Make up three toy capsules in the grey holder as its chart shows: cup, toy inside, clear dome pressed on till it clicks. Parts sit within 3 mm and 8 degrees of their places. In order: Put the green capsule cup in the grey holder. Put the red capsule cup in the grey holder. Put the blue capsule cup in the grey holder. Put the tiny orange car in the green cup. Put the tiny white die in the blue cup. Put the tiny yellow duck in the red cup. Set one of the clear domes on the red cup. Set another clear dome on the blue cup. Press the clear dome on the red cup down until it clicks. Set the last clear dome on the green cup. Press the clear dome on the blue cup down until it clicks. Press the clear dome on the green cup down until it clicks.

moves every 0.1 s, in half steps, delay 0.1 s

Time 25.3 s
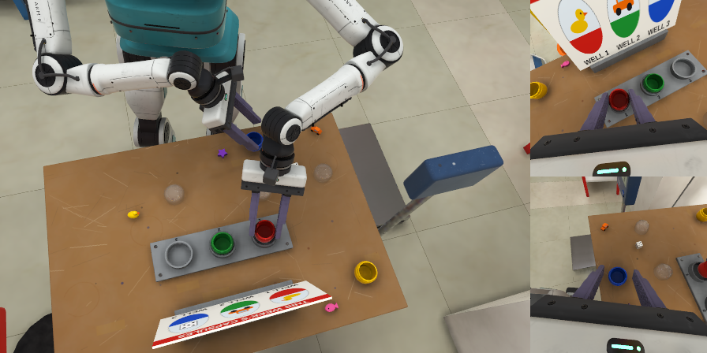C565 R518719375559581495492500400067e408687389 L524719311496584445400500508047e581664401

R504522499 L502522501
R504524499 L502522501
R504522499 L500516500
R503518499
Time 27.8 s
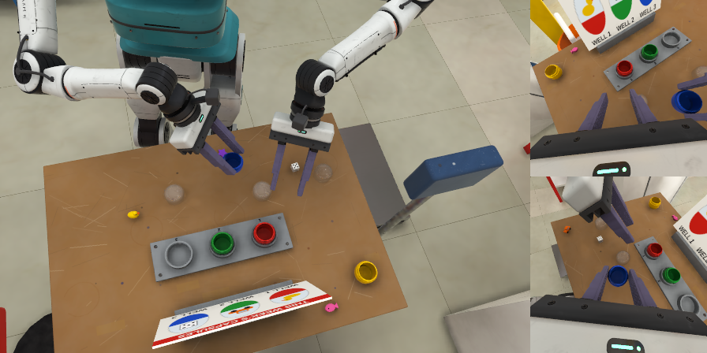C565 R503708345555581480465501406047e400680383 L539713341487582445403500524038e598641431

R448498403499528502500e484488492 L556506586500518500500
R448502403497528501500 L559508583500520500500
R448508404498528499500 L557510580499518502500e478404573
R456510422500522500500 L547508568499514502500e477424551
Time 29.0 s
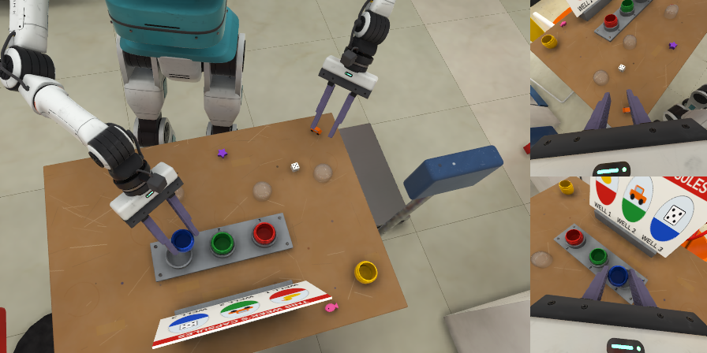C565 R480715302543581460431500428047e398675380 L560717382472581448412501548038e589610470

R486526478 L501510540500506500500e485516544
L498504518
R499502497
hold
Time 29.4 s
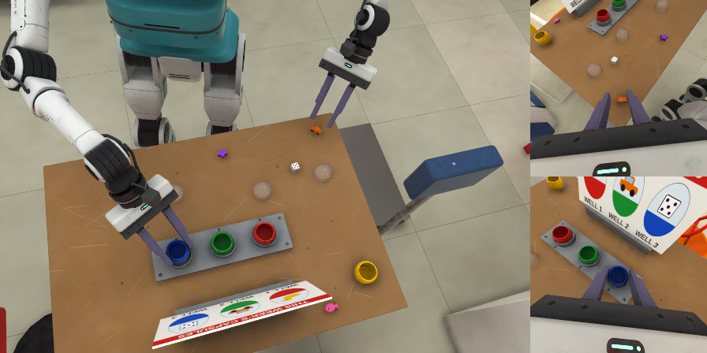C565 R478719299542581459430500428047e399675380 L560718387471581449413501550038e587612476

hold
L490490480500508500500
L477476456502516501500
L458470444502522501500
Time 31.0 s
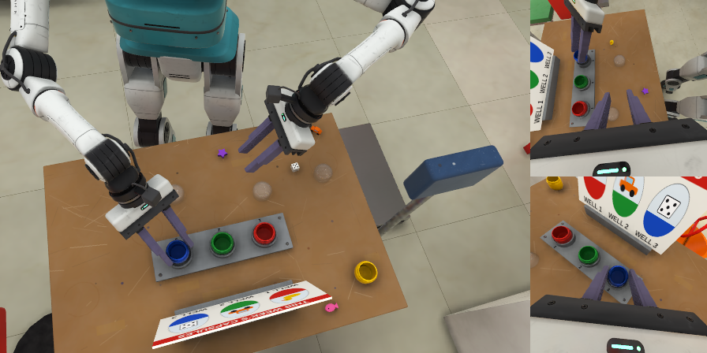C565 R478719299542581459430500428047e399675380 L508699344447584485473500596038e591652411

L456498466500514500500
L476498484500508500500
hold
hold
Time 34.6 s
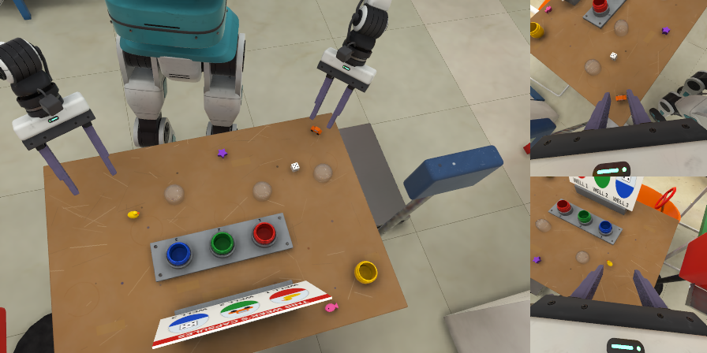C565 R434698330532584456419500442071e357676397 L560719388475586456414500550038e588605467

L494530494500502500500e517520474
L494532492499504502500e517524474
L496526492499504502500e513516473
L497520497e510510478
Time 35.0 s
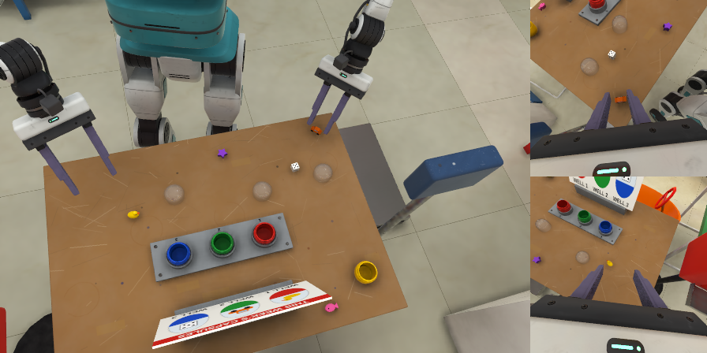C565 R434698330531584456419500442071e357676397 L559725386473586457415500552038e591609461

L498514499e506506487
hold
L502502501
hold
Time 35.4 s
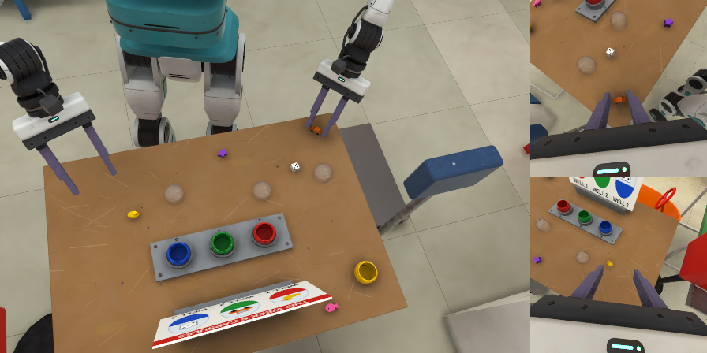C565 R434698330532584456419500442071e357676397 L559727386473586457415500552038e592610459

L500500500500500500474
hold
hold
hold
hold
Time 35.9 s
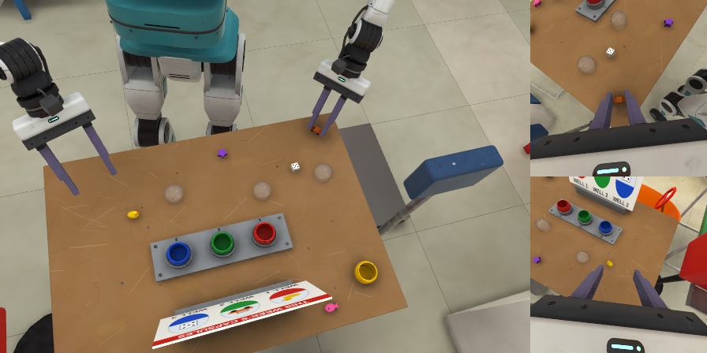C565 R434698330532584456419500442071e357676397 L559727386473586457415500552014e592610459

hold
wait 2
L506476487
L509452473500498500500
L501442452500492500500
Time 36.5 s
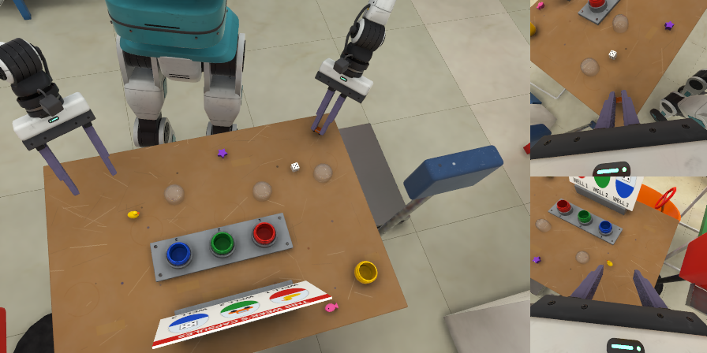C565 R434698330531584456419500442071e357676397 L560722383474586457414500552014e591609462

L490446429500486500500
L475456416500482500500e514512458
L464466412500480500500e525544456
L455472413500478500500
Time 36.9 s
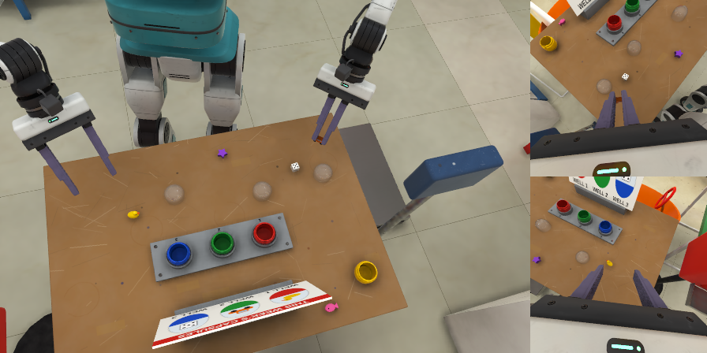C565 R434698330531584456419500442071e357676397 L555712366479587455409500541014e594612454

L446478415500478500500
L436482422497476501500
L429486430497474501500
L423490440500472500500
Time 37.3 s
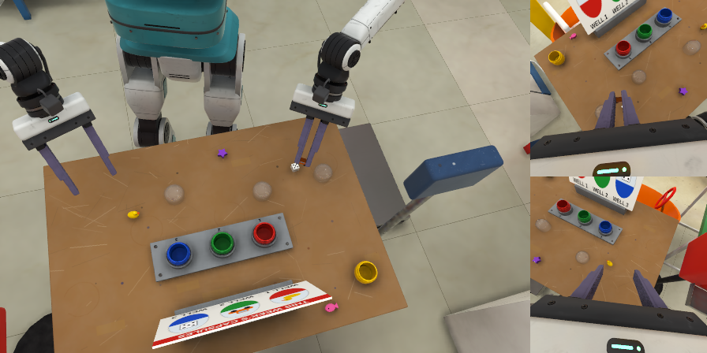C565 R434698330531584456419500442071e357676397 L541708349488586451403500524014e599635436

L420494444500470500500
L421496440500470500500
L425500433500470500500e424596373
L432506427500472500500
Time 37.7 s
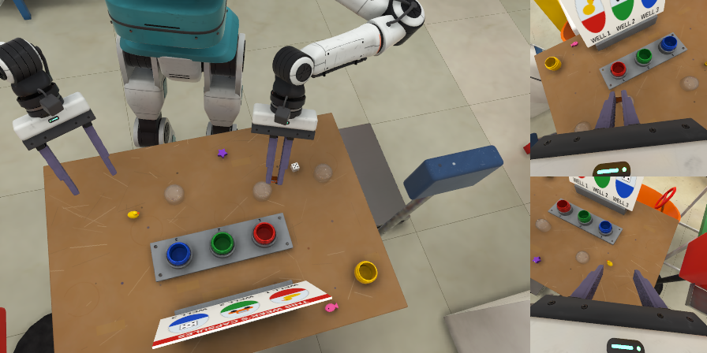C565 R434698330531584456419499442071e357676397 L524707335499587450400500501014e587661409

L435510423498476499500
L437514422498476499500
L442516422500476500500
L445522425500480500500
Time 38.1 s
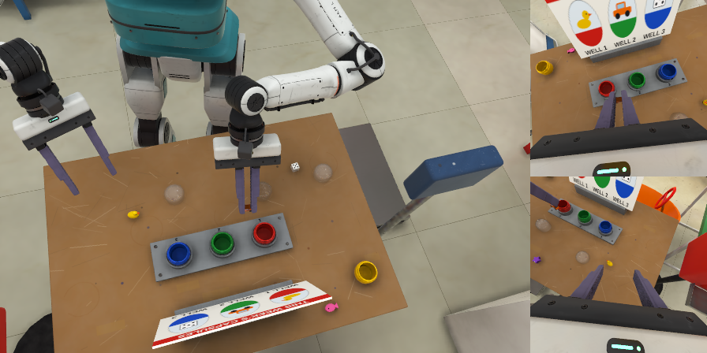C565 R434698330531584456419499442071e357676397 L511709317509587451402500482014e566670388

L451528433500484500500
L462530449498490499500
L473530466497496501500
L488520485
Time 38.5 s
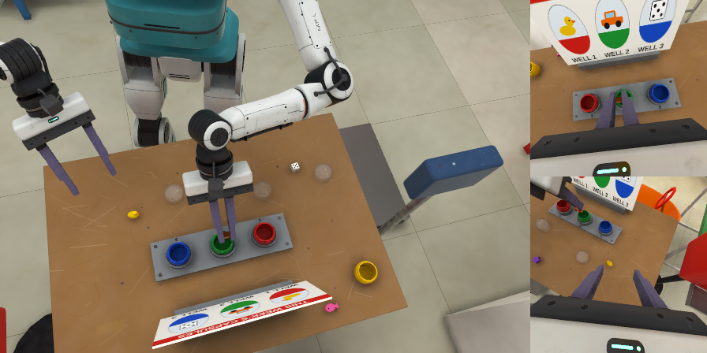C565 R434698330531584456419500442071e357676397 L502716305514586452404500473014e553672381

L497508497
hold
L500500500
L500502500
L502510501
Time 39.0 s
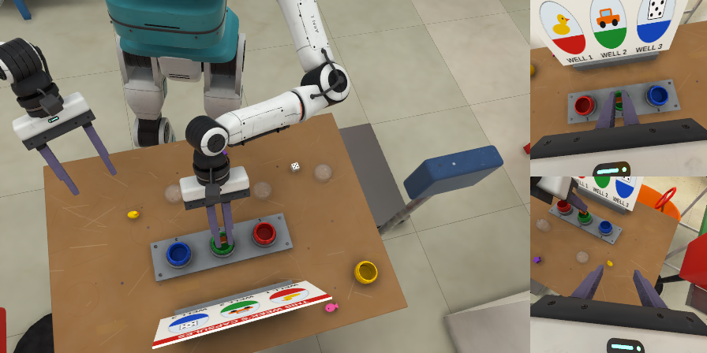C565 R434698330532584456419500442071e357676397 L502716305513586451404500473014e552673381

L502518501
L502516501
L502512501500500500538
hold
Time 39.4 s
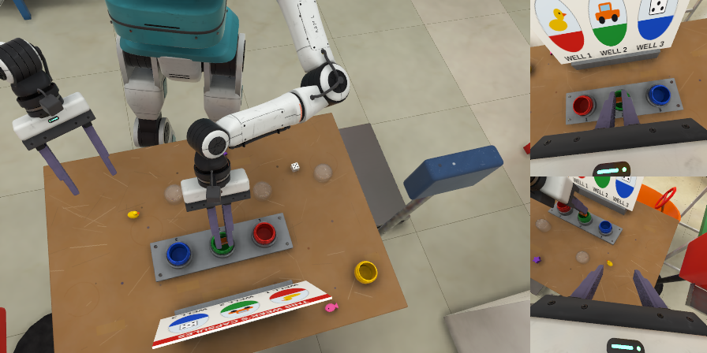C565 R434698330532584456419500442071e357676397 L502719305513586451404500473014e553674382

L500502500
hold
hold
hold
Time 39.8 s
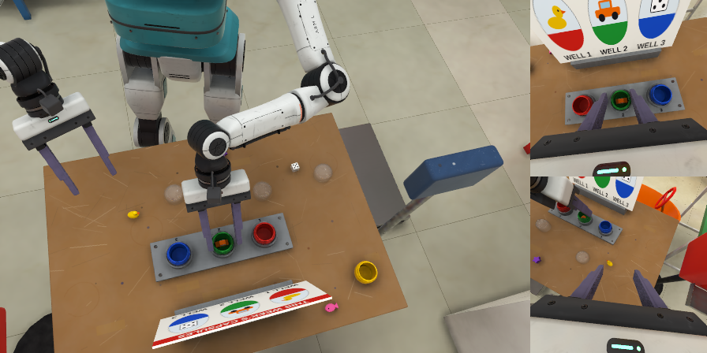C565 R434698330531584456419500442071e357676397 L502720305513586451404500473052e553674382

hold
hold
L497502501514500503460
L497502503525500506460
L497502503529500508460
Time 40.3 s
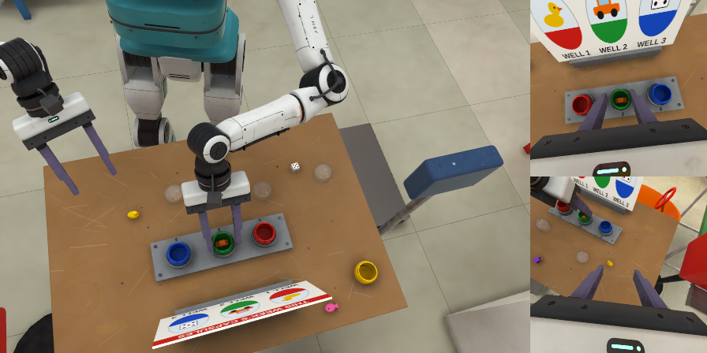C565 R434698330531584456419500442071e357676397 L502720305511591460404500473052e551672380

L497502503529500508500
L496502505529500508464
L496502505527500509500
L496500505527500509500
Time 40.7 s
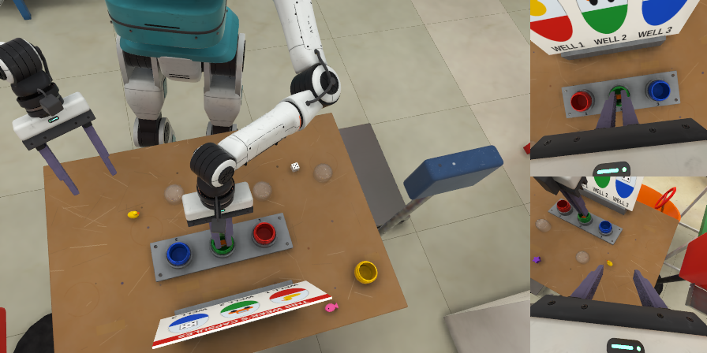C565 R434698330531584456419500442071e357676397 L501720306505598481404500473012e545668375

L496502505527500507500
L497514501516500503500
L498528499504500501500
L499524502
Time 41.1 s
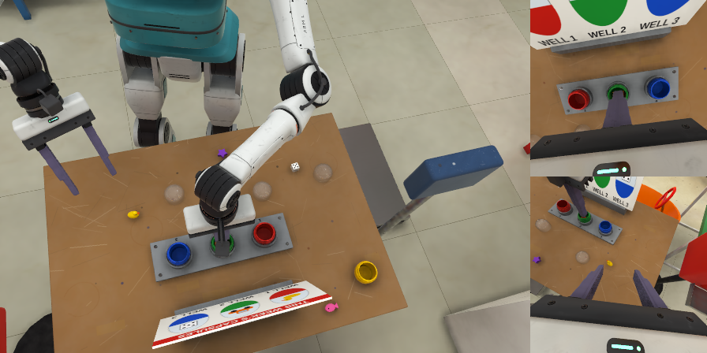C565 R434698330531584456419500442071e357676397 L500723307502600494404500474000e540667373

L502510501
hold
hold
L503504499
L505504497
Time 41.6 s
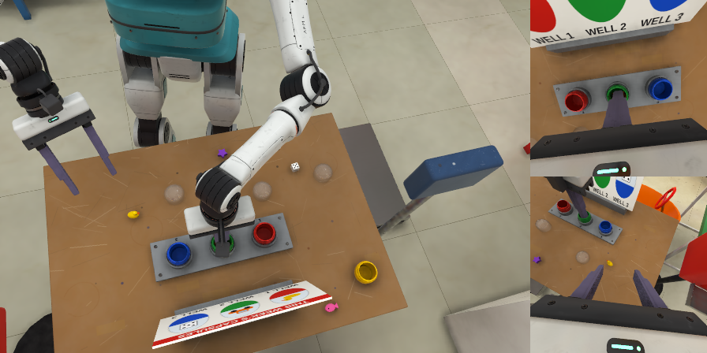C565 R434698330532584456419500442071e357676397 L500724307502600493404500474000e540667373

L505504497
L505504497
hold
hold
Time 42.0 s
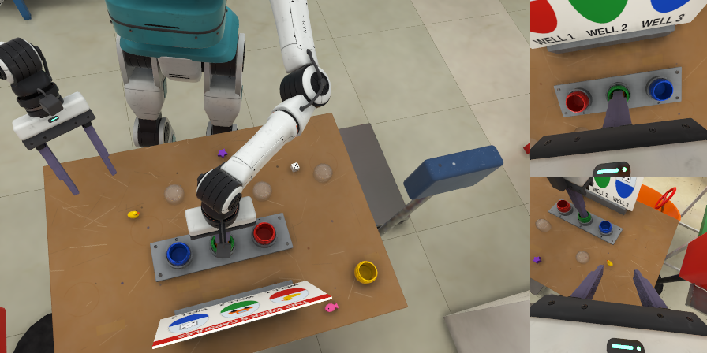C565 R434698330532584456419500442071e357676397 L501724306501600493404500474000e540667373

L503498499
L503492499
L503478499
L500468500500500500540
L500472500500500500540
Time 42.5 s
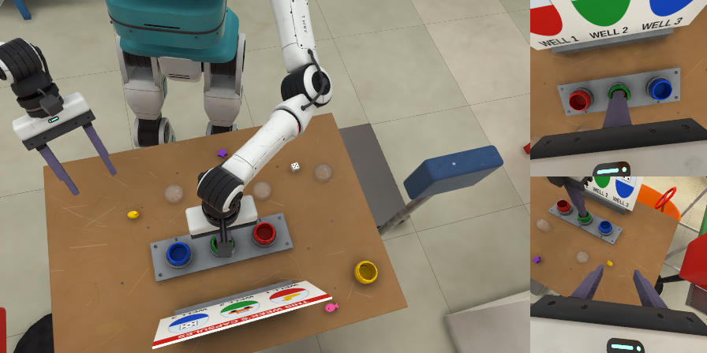C565 R434698330531584456419500442071e357676397 L501720306502600493404500474000e541665373

L500482500500500500540
L500490500500500500540
L498496499500500500529
hold
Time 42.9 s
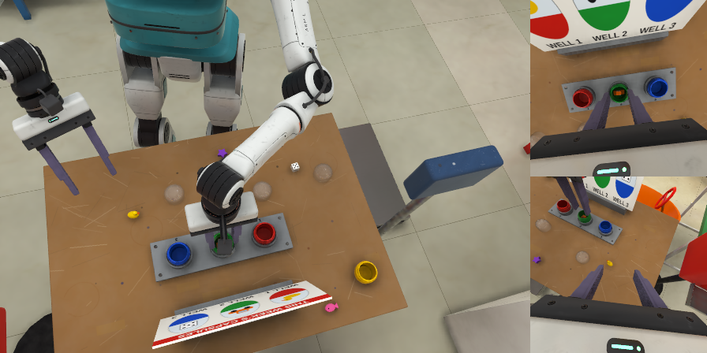C565 R434698330531584456419500442071e357676397 L501718306502600493404500474052e541664372

hold
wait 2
L512484515500504500500
L525470527498508499500
L536474537494518498500
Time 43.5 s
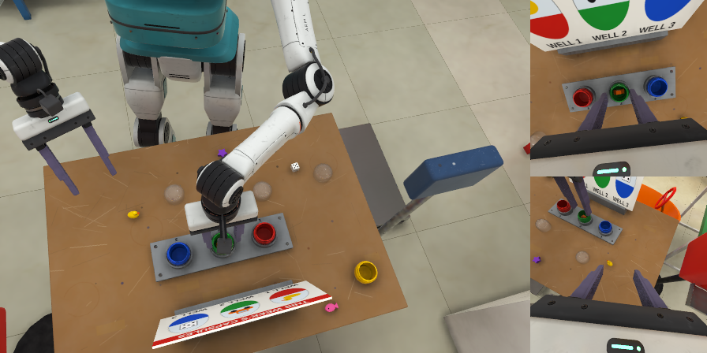C565 R434698330532584456419500442071e357676397 L503715308502600493403500476052e545664374

L539486542490530499489
L540494543490534499500
L539496541490534499500
L535498539489536501500
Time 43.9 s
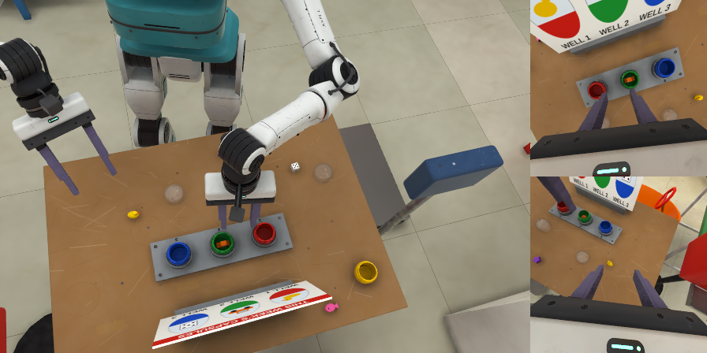C565 R434698330532584456419500442071e357676397 L511712317501599484400500497050e561666383

L534500537489536501500
L534502537489534501500
L532502538491534503500
L532502538490534505500
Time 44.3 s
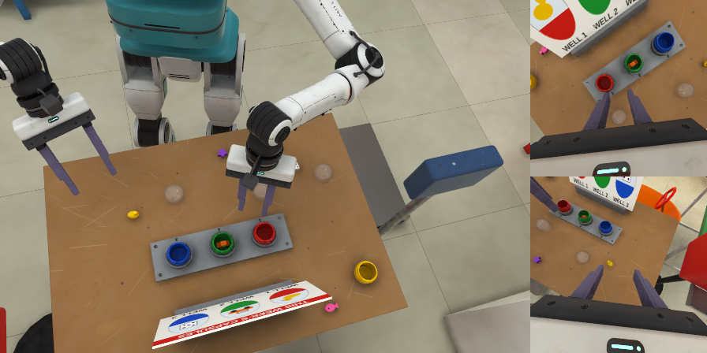C565 R434698330532584456419500442071e357676397 L519712326495597476403501524041e576666395

L532504536490534505500
L530504535490534505500
L528504537490534505500
L530506537492534506500
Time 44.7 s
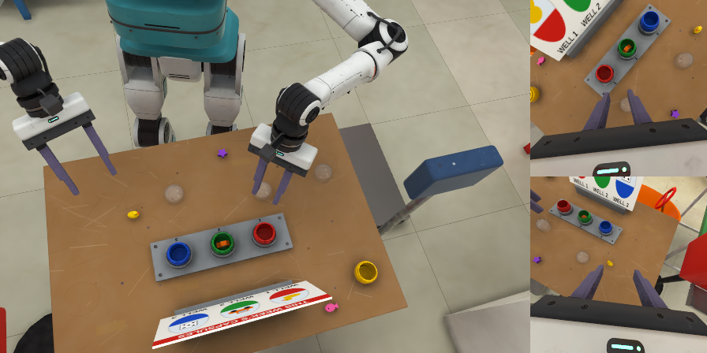C565 R434698330532584456419500442071e357676397 L526713334484594471413500549041e588661410

L530506537491534508500
L529506539493536508500
L528508541493536508500
L530510542493534508500
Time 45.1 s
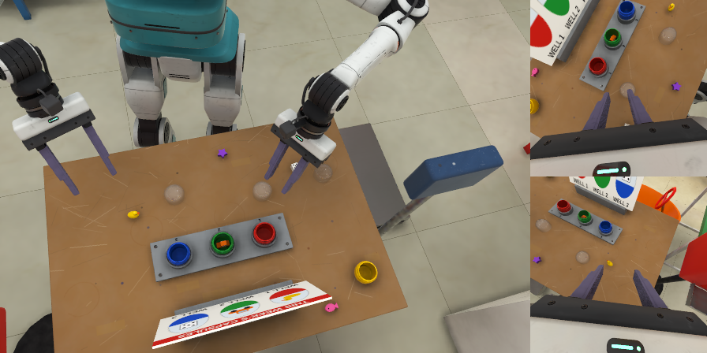C565 R434698330532584456419500442071e357676397 L532714343471591471429500571041e596650425

L532508542492536510500
L533510545492536510500
L533514547495534509500
L532514544497532509500
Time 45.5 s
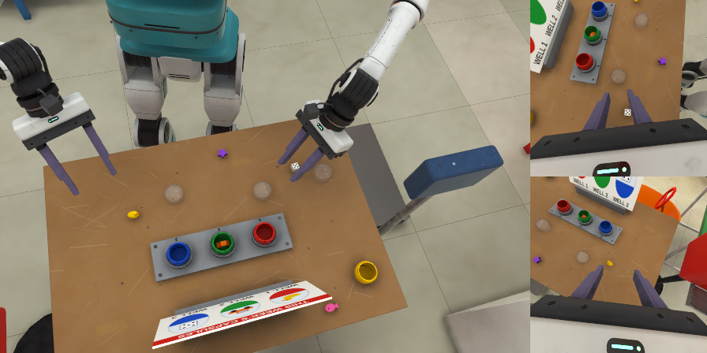C565 R434698330532584456419500442071e357676397 L540717354455586476453500588041e599635435

L527514539495528509500
L518508523496518505500
L506502508
hold
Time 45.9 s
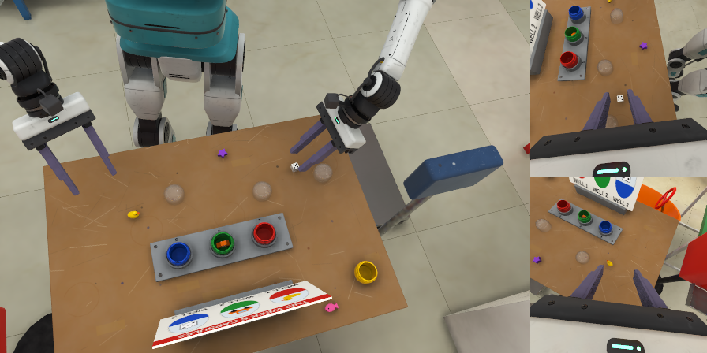C565 R434698330532584456419500442071e357676397 L544718359449584480465501594041e599631438

hold
L496514499
L492528497
L491532497502502501500
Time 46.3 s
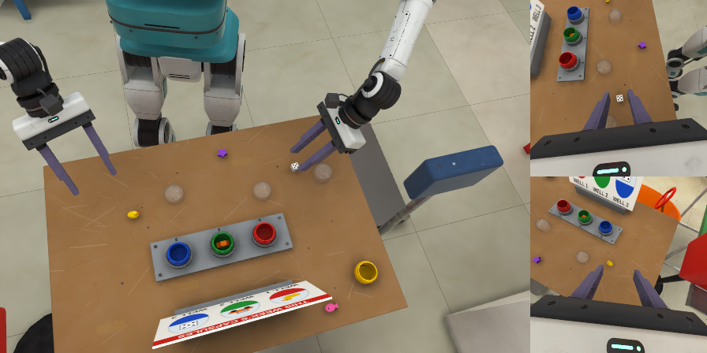C565 R434698330532584456419500442071e357676397 L544721359449584481465500594041e599633437

L492526497
L494518498
L500514500
hold
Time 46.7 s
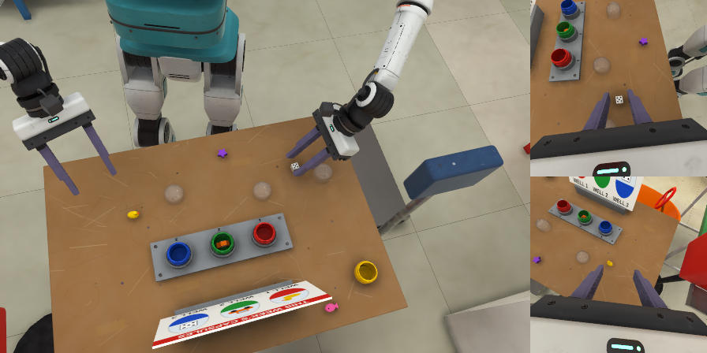C565 R434698330532584456419500442071e357676397 L542726358448584482466500594041e599637435

L500502500
hold
L500498500498500499473
hold
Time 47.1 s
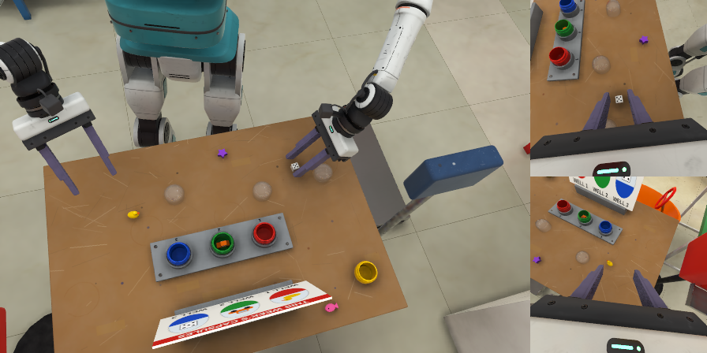C565 R434698330532584456419500442071e357676397 L542726358449584481466500594041e599637435

L500500500
hold
hold
hold
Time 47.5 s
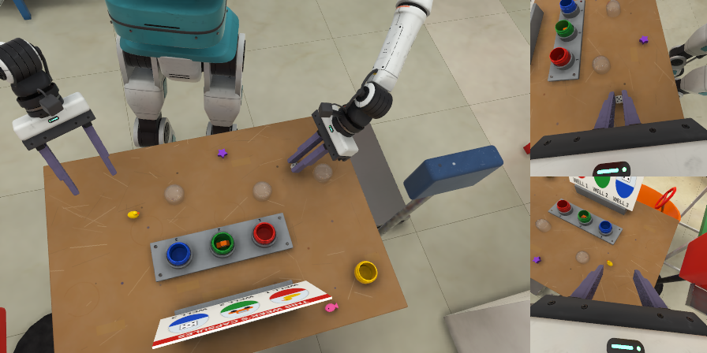C565 R434698330532584456419500442071e357676397 L542726359449584481466500594016e599637435

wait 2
L495476496
L487450489
L469438473502502501500
L449440456
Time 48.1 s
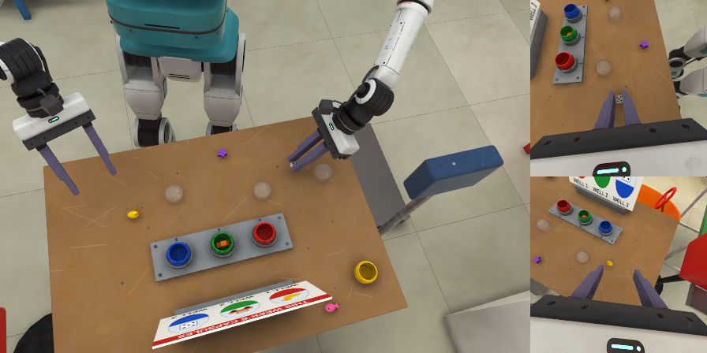C565 R434698330532584456419500442071e357676397 L540719357449584481466500594016e599637434

L438452446500502500500
L432462439
L427472435500502500500
L423480434
